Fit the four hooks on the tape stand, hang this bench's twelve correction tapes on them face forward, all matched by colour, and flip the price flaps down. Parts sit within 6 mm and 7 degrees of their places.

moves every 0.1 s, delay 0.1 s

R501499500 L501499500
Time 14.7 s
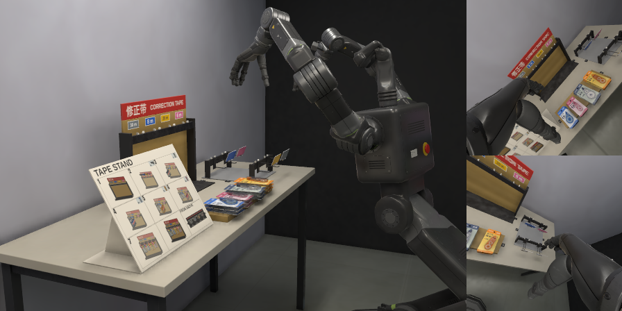C511 R577532760500600500426500567096t515488623i521606624m504606625r487607622l472604602e657509786 L517520670500600500574500433096t515512623i521394624m504394625r487393622l472396602e557515593

hold
Ri501500500r500489501l500498501
Ri502500500m501500500r500458494l502476507
Rm502500500r502436467l506446496
Rm502500500r503447447l507438468
Ri501500500r502475452l504461454
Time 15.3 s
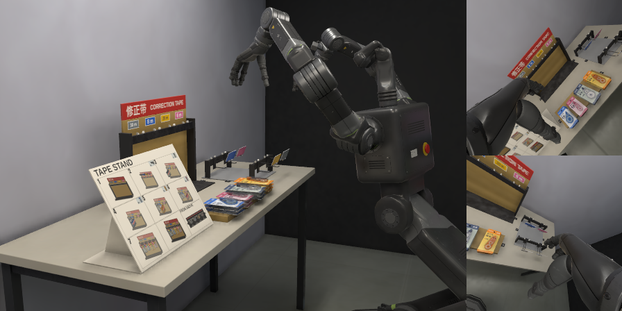C511 R577532760500600500426500567096t515488623i523605624m505606625r488552605l476565606e657509786 L517520670500600500574500433096t515512623i521394624m504394625r487393622l472396602e557515593

Rl501488464
Rl501500483
Rr500500498l501500495
R502496500l501499497 L502496500
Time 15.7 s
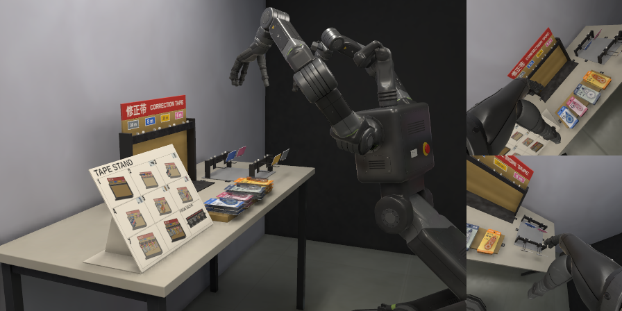C511 R577532760500600500426500567096t515488623i524605624m506606625r490540567l478539562e657509786 L517520670500600500574500433096t515512623i521394624m504394625r487393622l472396602e557515593

R503489500l500500498e495499503 L503489499e504489498
R504480499500500501500e493494503 L504480499500500501500e507478496
R504473499e494487501 L504472499e509470496
R503471499e495484498 L503470499e508469499
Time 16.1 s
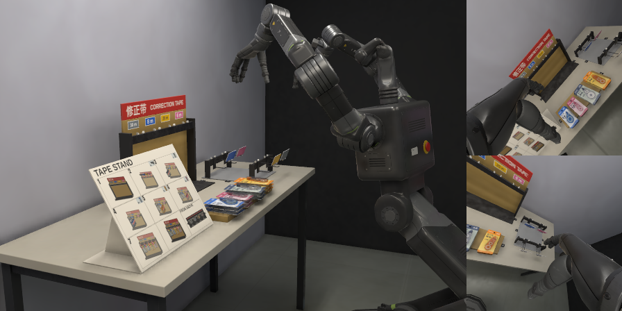C511 R577526759500600500426500567096t515488623i524605624m506606625r490540566l478539560e656506787 L518515670500600500574501433096t515512623i521394624m504394625r487393622l472396602e560507592

R501472500e495483497 L502472500e507470500
R500477501e497483497 L500477501e505473499
R500479502e499483498 L500478502e504474498
R500480502e499483498 L500478502e504475499
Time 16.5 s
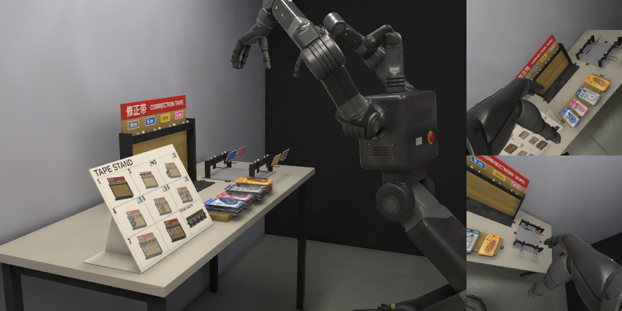C511 R578515759500600500426500567096t515488623i524605624m506606625r490540566l478539560e654499786 L518504669500600500574500433096t515512623i521394624m504394625r487393622l472396602e562496592

R501480502e499483498 L501478502e503476499
R501480501e498483498 L500479502e503476499
R500482502e498484499 L500481502e502477498
R499488502e498488501 L499488502e500481497
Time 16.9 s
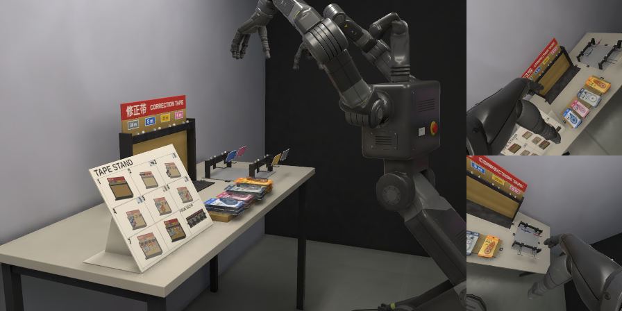C511 R578507759500600500426500567096t515488623i524605624m506606625r490540566l478539560e654492785 L518495670499600500574501433096t515512623i521394624m504394625r487393622l472396602e563485592

Re498495502 L499495502
L500499502500500499500
R501501502500500499500
hold
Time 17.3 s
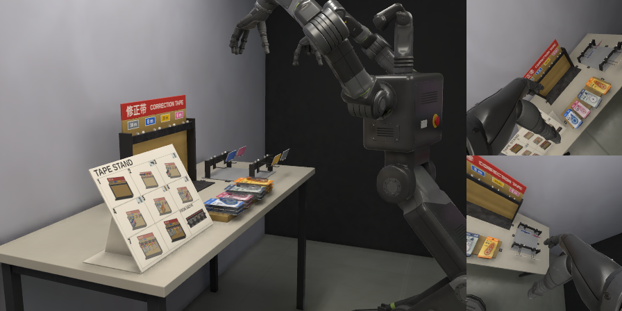C511 R577505760500600500426500567096t515488623i524605624m506606625r490540566l478539560e653491786 L517494670500600500574500433096t515512623i521394624m504394625r487393622l472396602e563483591

hold
R501498500
B502501504
B507503513
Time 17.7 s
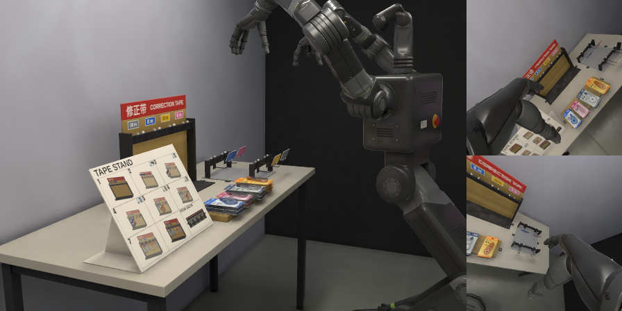C511 R577505760500600500426500567096t515488623i524605624m506606625r490540566l478539560e653491785 L517494670500600500574500433096t515512623i521394624m504394625r487393622l472396602e563483591

B515506525
B523509538
B530511550
B536514561
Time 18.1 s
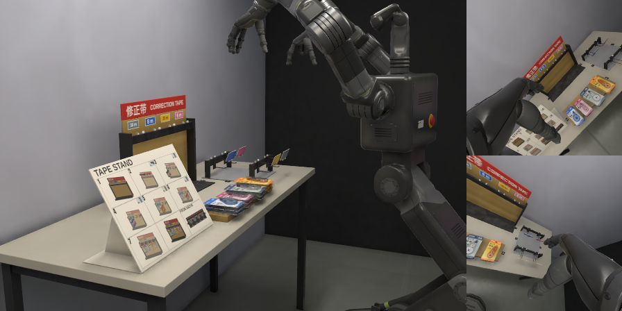C511 R564505756500600500420500561096t515488623i524605624m506606625r490540566l478539560e633491788 L512493662500600500580500439096t515512623i521394624m504394625r487393622l472396602e563483587

B540517569
B543519575
B545520579
B547520581
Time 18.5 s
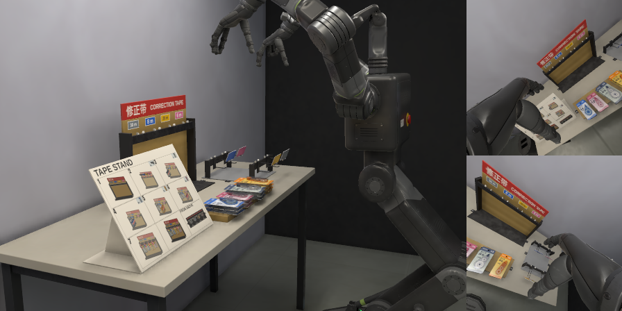C511 R532505743500600500410500543096t515488623i524605624m506606625r490540566l478539560e591491788 L499494641500600500590500457096t515512623i521394624m504394625r487393622l472396602e566483576

B547520580
B545519577
B542518572
B537515564
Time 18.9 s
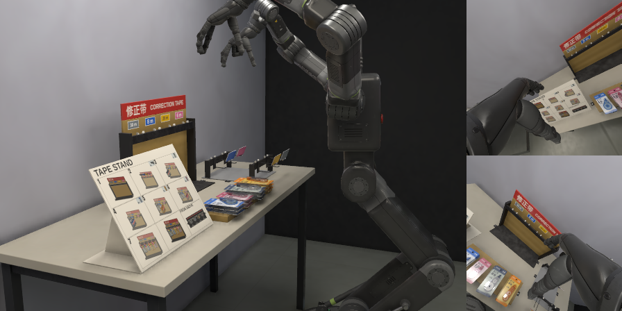C511 R499505721501600500402500522096t515488623i524605624m506606625r490540566l478539560e549491779 L491494614500600501598500478096t515512623i521394624m504394625r487393622l472396602e571483567

B532513555
B526510544
B519508532
B511504519
